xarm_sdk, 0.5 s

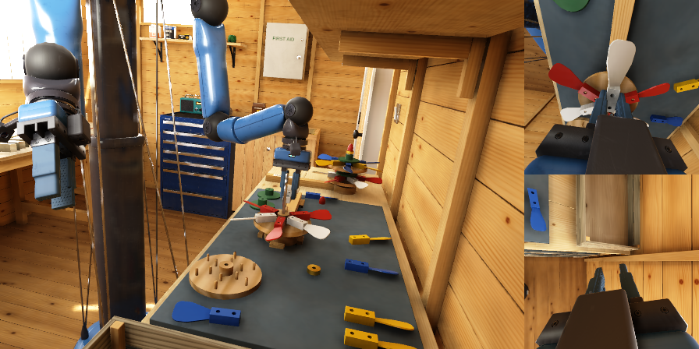R 506 -371 255, 64 -23 -73, 52 -57 64, 30. L 459 207 126, 5 -10 -99, 88 48 0, 19. Base. Camera 1003 -512 432, -64 72 -27, 73 68 8
right.set_servo_cartesian([505.5, -370.8, 255.2, 139.1, -14.2, 54.2])
right.set_gripper_position(269)
left.set_servo_cartesian([459.5, 207.1, 126.2, -179.8, 6.2, 118.5])
left.set_gripper_position(169)
base.move(0.0, 0.0, 0.0)

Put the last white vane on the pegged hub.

right.set_servo_cartesian([505.6, -370.5, 255.2, 139.1, -14.2, 54.2])
left.set_servo_cartesian([459.2, 203.8, 112.4, -179.8, 6.2, 119.5])
left.set_gripper_position(0)
base.move(0.1, -0.1, 0.0)
